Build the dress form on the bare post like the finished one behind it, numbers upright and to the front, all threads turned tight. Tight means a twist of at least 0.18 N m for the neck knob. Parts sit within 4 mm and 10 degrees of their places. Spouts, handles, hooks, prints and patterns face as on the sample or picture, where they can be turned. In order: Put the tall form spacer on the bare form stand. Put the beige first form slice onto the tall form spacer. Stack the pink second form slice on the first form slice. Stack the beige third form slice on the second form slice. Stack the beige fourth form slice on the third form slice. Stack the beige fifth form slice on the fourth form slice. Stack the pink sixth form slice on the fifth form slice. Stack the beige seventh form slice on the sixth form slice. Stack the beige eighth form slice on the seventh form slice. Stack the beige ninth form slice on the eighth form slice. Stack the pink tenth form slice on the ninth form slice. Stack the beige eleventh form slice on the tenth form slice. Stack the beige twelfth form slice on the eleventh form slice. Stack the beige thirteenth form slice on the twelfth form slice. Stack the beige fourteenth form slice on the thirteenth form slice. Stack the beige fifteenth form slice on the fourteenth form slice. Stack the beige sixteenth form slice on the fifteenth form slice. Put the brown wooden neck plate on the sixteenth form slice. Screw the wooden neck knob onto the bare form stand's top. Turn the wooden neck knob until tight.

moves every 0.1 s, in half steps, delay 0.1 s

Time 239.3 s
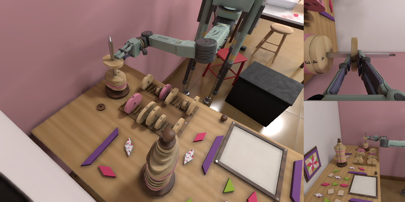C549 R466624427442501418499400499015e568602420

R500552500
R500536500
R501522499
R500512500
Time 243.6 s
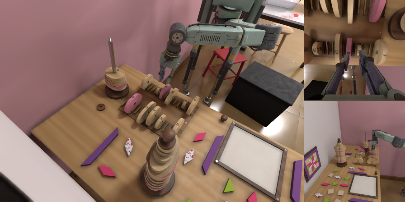C549 R527640412493600499416495554028e621576413

R505518494
R500512500499500499500
hold
hold
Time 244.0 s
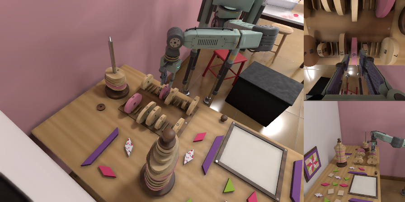C549 R529644410500600500418500557028e619578412

hold
R500508497
R500518497500500500497
R500526497
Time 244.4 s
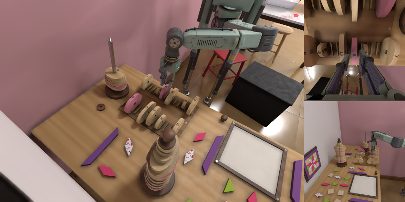C549 R529645410500600499418500557027e619578412

R500528500
R500526500e499506499
R500524500
R500516500
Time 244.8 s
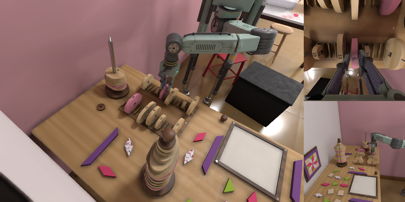C549 R529650409500600500418500557025e619581411

R500512500
hold
hold
hold
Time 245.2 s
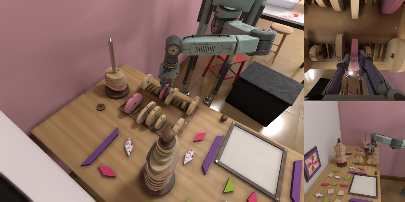C549 R529652409500600500418500557024e619582411

R500500500500500500483
hold
hold
hold
hold
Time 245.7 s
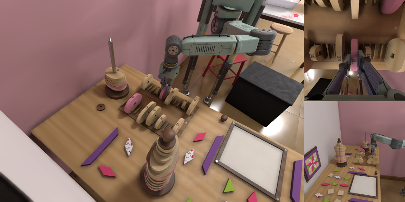C549 R529652409500600499418500557016e619582411

hold
hold
hold
hold
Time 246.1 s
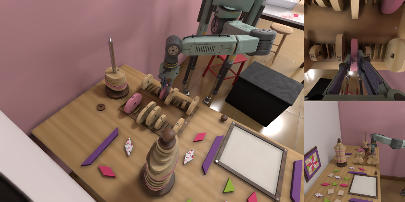C549 R529652409500600500418500557015e619582411

hold
R500490500
R500478500
R500456500
R499440501e503472508
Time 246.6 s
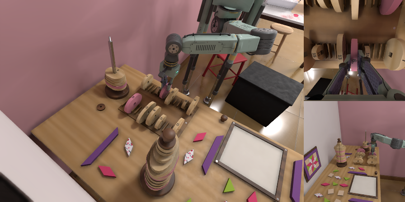C549 R529649409500600500418500557015e619581411

R494430503499492510500e516468512
R487424505497484521500e533484508
R482422505494476533500e547510502
R475420507493472540500e553508505
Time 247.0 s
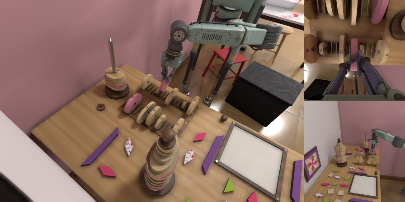C549 R527635410490599497414493551015e623576413

R468418509494468546500e554496512
R464416510492466547500e549486515
R457414512491462551500e540484515
R451416515491462551500e530480514
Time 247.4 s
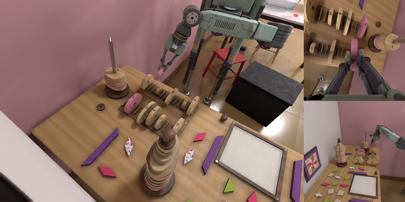C549 R521618412461591486411467531015e633576415

R447418517491464551500e512496505
R443418518490464553500e494508495
R437422518493462553500e476498494
R433424520493462553500e451502488
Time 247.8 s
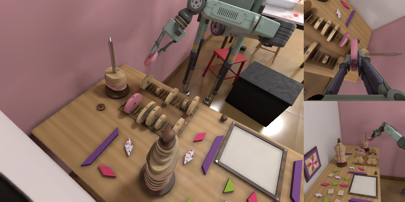C549 R510601415437571467423438513015e635574416

R429430522491462551500e427510482
R426436522490462553500e410502486
R423444522490462553500
R420452522490462553500e375502497
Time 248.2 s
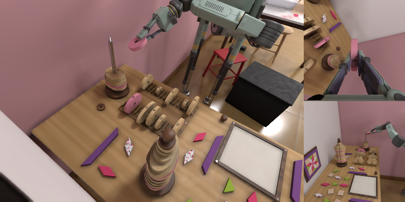C549 R495587420428543445449414500015e622574414

R419466521491464551500e357528500
R419480518492466547500e355530511
R420496516493470540500e367520525
R424508515493476534500e381516532
